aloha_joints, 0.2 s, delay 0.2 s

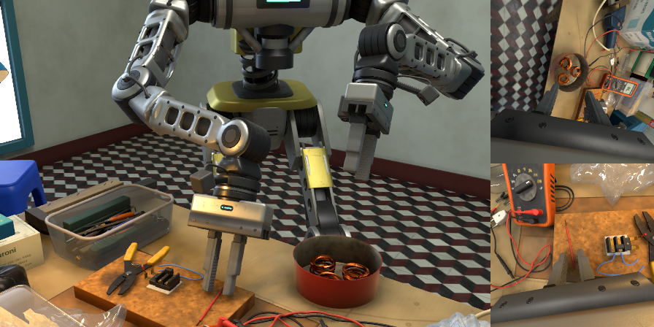R joints 54 20 -60 65 -156 76 70, 622 -208 38, 45 -25 -86, -50 -87 0, 20. L joints 59 21 -59 94 -131 80 -72, 537 20 166, 42 -30 -86, 63 -58 51, 50. Torso joints 226. Camera 1227 -272 440, -93 16 -34, 17 99 0
[1.034, 0.370, -1.035, 1.646, -2.290, 1.401, -1.259, 0.46, 0.937, 0.358, -1.050, 1.127, -2.716, 1.318, 1.219, 0.18, 0.226]

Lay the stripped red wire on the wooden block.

[1.032, 0.370, -1.036, 1.646, -2.292, 1.399, -1.259, 0.46, 0.958, 0.378, -1.077, 1.156, -2.687, 1.335, 1.234, 0.18, 0.228]
